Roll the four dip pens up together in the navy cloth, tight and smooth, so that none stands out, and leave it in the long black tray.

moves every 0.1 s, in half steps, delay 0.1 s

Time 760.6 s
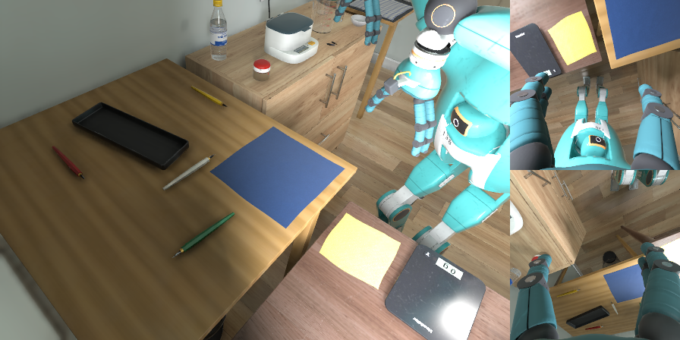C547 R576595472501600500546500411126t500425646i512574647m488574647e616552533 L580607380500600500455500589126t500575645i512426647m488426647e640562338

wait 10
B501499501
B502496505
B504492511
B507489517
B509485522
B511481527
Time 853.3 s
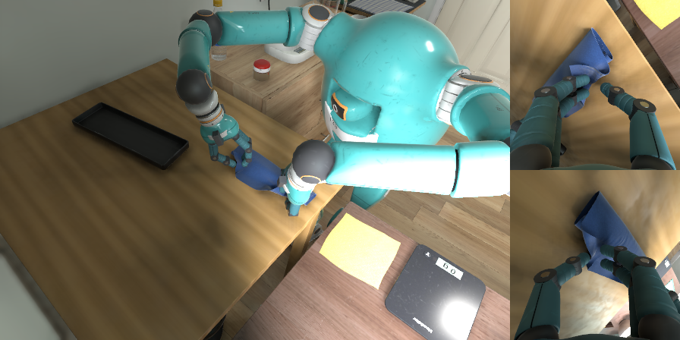C547 R500650393540591502591460506017t500482645i512517646m488516646e473600467 L529651366498591541506541409018t500518645i512483647m488483647e601579326

Li500499500
L500498500
R499498498
R499496498 L499496498
R497494499t500499500m500501500 L499496496
R496490499501500504500t500496500i500504500m500504500 L499490496496500499500t500504500i500496500m500496500
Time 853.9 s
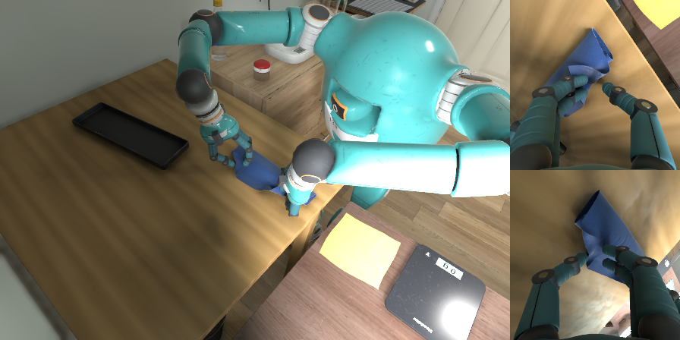C547 R500649393540591502591460506021t500480645i512519647m488518647e473599467 L529650365498591541506541409021t500519646i512482646m488481647e601578326

R494482500501500508500 L501482496491500499500
R493474504498498513500 L504474494487502500500
R492468507497496516500 L508468493484504501500
R498472513494484519500 L516472499478516503500
R506482523491466522500 L524484509475532508500
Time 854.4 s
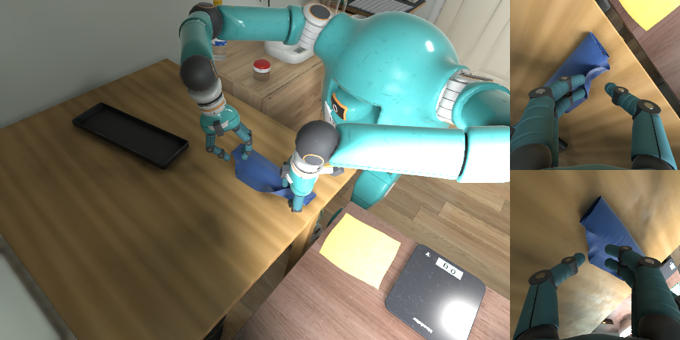C547 R498643394528596501595472511029t500477645i512522647m488522647e473594468 L531644364498596528500528404028t500523646i512478647m488478647e602572327

R515494533488450525500 L534496520474548511500
R522504539486438526500 L539504529472562512500e505476509
R525508542489434525500 L540506531473566507500e499476511
R525508542493436523500 L540508531474566505500e495482510
R520506533496448520500 L534508524480554503500e492488509
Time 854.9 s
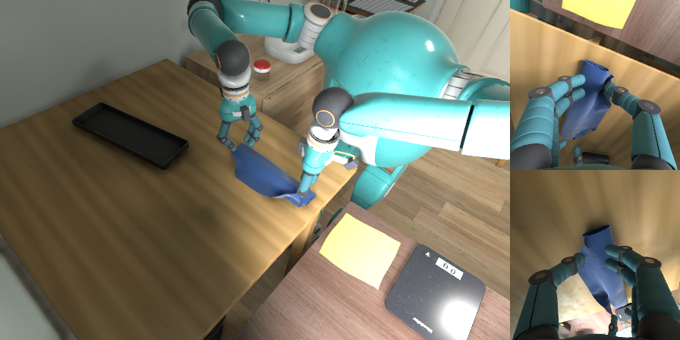C547 R503644404505600499578496562029t500477645i512522647m488522647e472591475 L541645370499600505448503415029t500523646i512478647m488477647e603567330

R513504521496464514500 L520504516487536500500
R506504511498480507500 L511502509494518500500
L503502503497506499500
hold
L499500498500500500500
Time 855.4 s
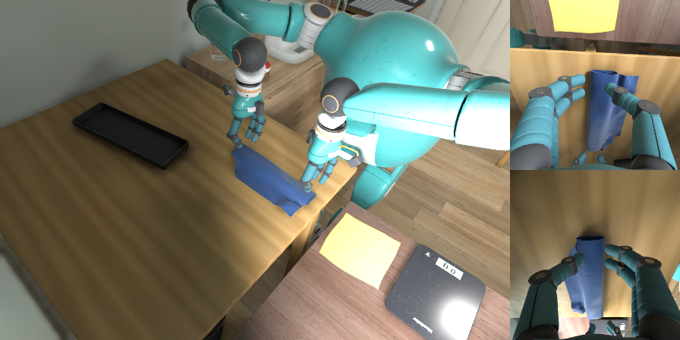C547 R504644407498600498566503575029t500477645i512522647m488522647e472590477 L544645372499600498434498425029t500523646i512478647m488477647e602565331

hold
hold
R503506501502500499500 L499508498
R505518502 L499518496501500497500
R505526502 L498526494503500497500
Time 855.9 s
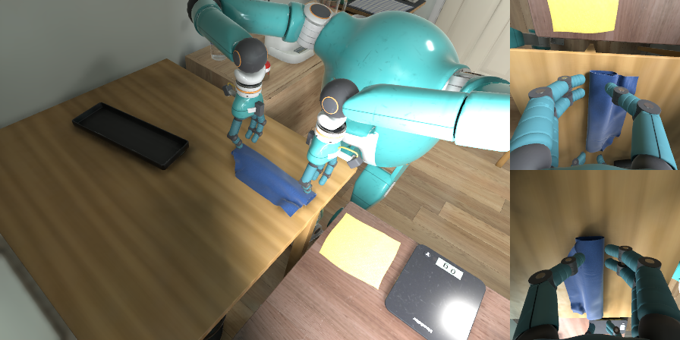C547 R505646408499600499566502575029t500477645i512522647m488522647e472591476 L544647372499600499434498425029t500523646i512478647m488477647e602566330

R503528501 L499528496
R503526501 L499524498
R503522501 L500518500
R500516500 L500516500
R500512500 L500512500
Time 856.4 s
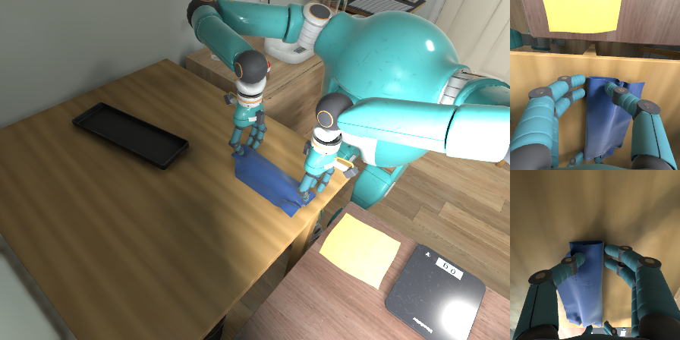C547 R505652408499600499566502575029t500477645i512522647m488522647e471594476 L544653371500600500434500425029t500523646i512478647m488477647e600570329

R500508500 L500508500
R500506500 Lt500501500
hold
Ri500499500m500499500 Lt500499500i500501500m500502500
R500504500t500504500i500495500m500495500 Lt500495500i500505500m500506500
R500502500
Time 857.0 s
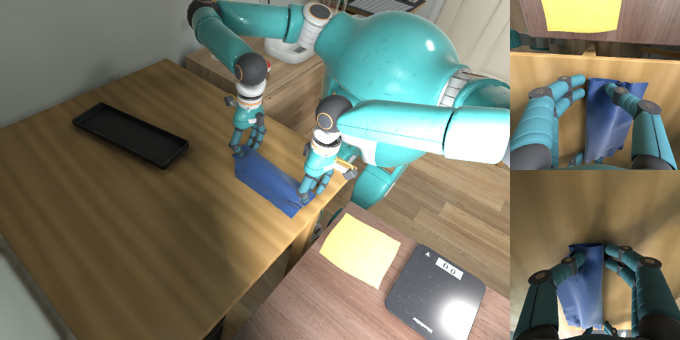C547 R505653408499600498566502575029t500477645i512522647m488522647e471595476 L544653371499600499434499425028t500523645i512478647m488478647e600570329

Rt500504500i500495500m500495500 L500502500i500505500m500506500
Rt500504500i500495500m500495500 Lt500496500i500505500m500506499
Rt500504500i500495500m500495500 Lt500496500i500505500m500506499
Rt500504500i500495500m500495500 Lt500496500i500505500m500506500
Rt500504500i500495500m500495500 Lt500496500i500505500
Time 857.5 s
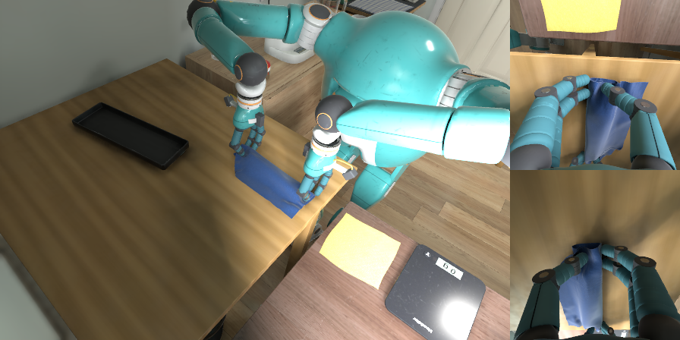C547 R505653408499600498566502575015t500483645i512515647m488514647e471595476 L544653371500600499434499425013t500516645i512486647m488487646e600570329

Rt500504500i500495500m500495500 Lt500496500i500505500m500505500
Rt500504500i500495500m500495500 Lt500496500i500505500m500506500
R500504500t500504500i500494500m500495500 Lt500496500i500505500m500506500
Rt500504500i500494500m500494500 Lt500496501i500505500m500506500
R500502500t500504501i500494500m500494500 Lt500496500i500505500m500507499
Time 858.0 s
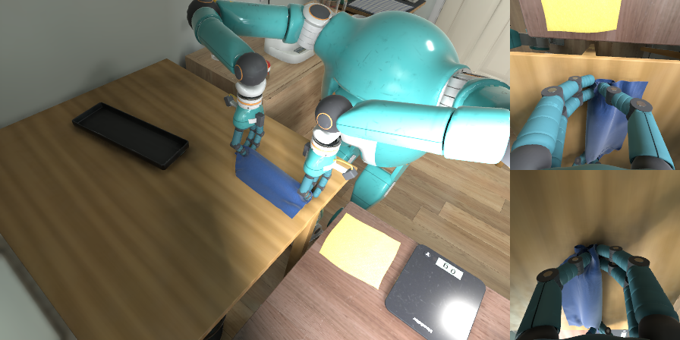C547 R505653408499600498566502575004t500487645i512508647m488508647e471595476 L543653371500600499434499425002t500512645i512493647m488493647e600570329

Rt500504500i500494499m500494499 Lt500495500i500506500
Rt500505500i500494499m500493499 Lt500498499i500501499m500503498
Rt500505498i500496498m500495498 Lt500494498i500504498m500506497
Rt500509496i500493497m500492496 L502502499t500490496i500507497m500510496
Rt500513494i500489495m500488494 Lt500488495i500509496m500512495
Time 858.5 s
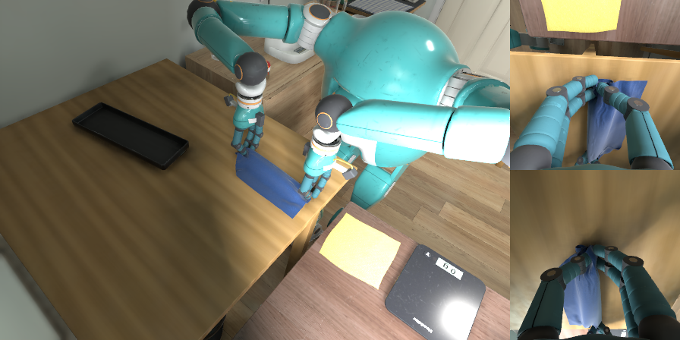C547 R505652408499600498566502575000t500489647i512505647m488505648e471595476 L543653371499600499434499425000t500510646i512496647m488495647e600570329

R501502502502500499500t500513494
L500502500m500511495
hold
hold
R498500501 L500500500
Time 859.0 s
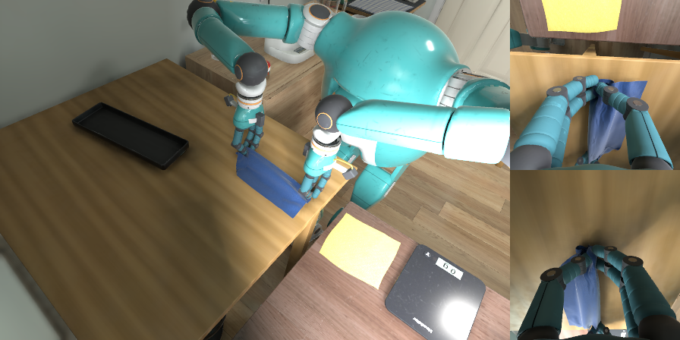C547 R505652408499600499566502575000t500490646i512504647m488504647e471595476 L544653371500600500434500425000t500509645i512497647m488496647e600570329

R497496499 L499496498
R497490499 L499490498498500501500
R497482497498500501500 L499484496
R496474495 L497478497497500503500
R493468492497500503500 L494470494497500503500
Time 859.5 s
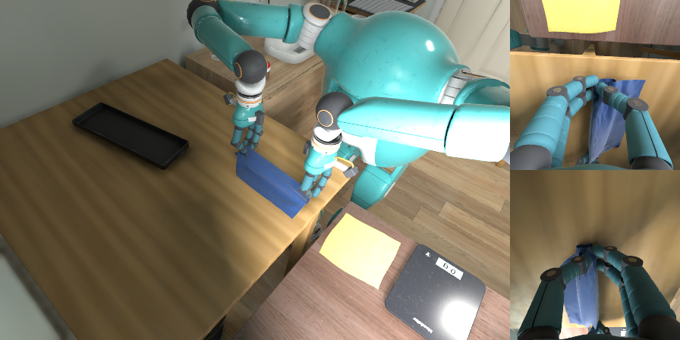C547 R505650407499600498566502575000t500490646i512503647m488504647e472593476 L543651371499600499434499425000t500509645i512497647m488496647e601568329

R490464489495500504500 L493464492495500504500
R487460486493500504500 L492460490494500506500
R487460486494500506500 L492460490494500506500
R487462487496500506500 L490462491495500504500
R490472491497500503500 L494472494497500503500
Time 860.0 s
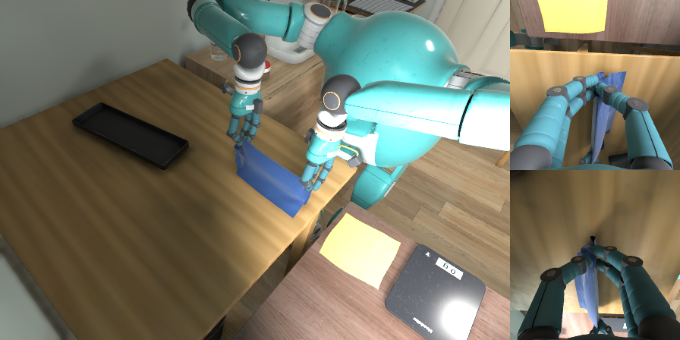C547 R502640404494600493566509575000t500490646i512503647m488503647e472588475 L541641368494600494434492426000t500509645i512497647m488496647e604564331

R493482492 L496482495497500503500
R497490497498500501500
L499498498
R500500500
L500500500
